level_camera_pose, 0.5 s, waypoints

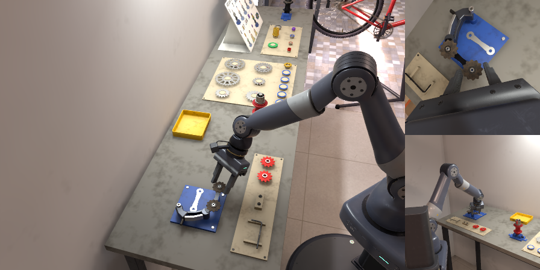R 22 867 701, -38 87 -31, -62 0 78, 51. Base. Camera 929, -3 67 74, 100 4 0
R505717425462587469438500578051 B500500500

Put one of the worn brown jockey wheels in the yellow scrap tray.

R505711426461587470439500579047
